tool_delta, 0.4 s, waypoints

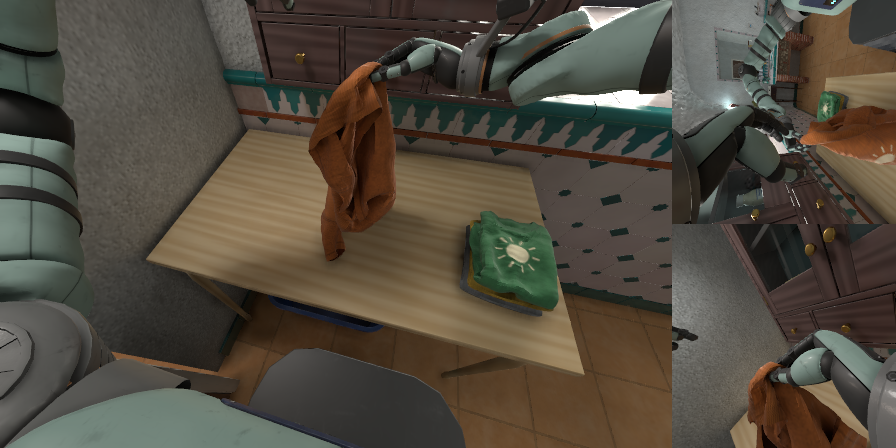R 51 164 379, -95 28 -13, -14 0 99, 0, tips 14 34 106, 18 44 106, 4 40 106. L -76 68 352, 39 81 44, -82 9 56, 46, tips 13 -10 104, 18 -69 105, 4 -69 105. Base. Head 15 48. Camera 1369, -2 81 58, 100 3 0

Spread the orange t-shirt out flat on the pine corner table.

R509498498496497500500t504535480i497477488m501488493 L503512497496506491499t500501500i499499500m500500499
